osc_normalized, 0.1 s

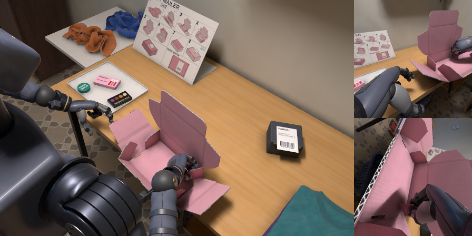R 470 -166 823, 51 -41 -76, 63 78 1, 0, tips 16 38 124, 21 50 124, 4 49 124, -12 50 120, -28 49 109. L 438 216 847, 0 -57 -82, -91 35 -23, 73, tips 15 -3 125, 23 -90 125, 6 -91 125, -10 -40 66, -22 -39 60. Base. Camera -72 -449 1752, 58 37 -73, 57 -82 4

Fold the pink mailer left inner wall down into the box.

[0.000, 0.000, 0.000, 0.000, 0.000, 0.000, 1.00, 0.000, 0.000, 0.000, 0.000, 0.000, 0.000, 0.000, 0.000, 0.000, 0.000, 0.000, 0.000, 0.000, 0.000, 0.000, -0.004, -0.002, -0.003, 0.000, 0.000, 0.000, -0.52, 0.000, 0.000, 0.000, 0.000, 0.000, 0.000, 0.000, 0.000, 0.000, 0.000, 0.000, 0.000, 0.000, 0.000, 0.000, 0.000, 0.000, 0.000]
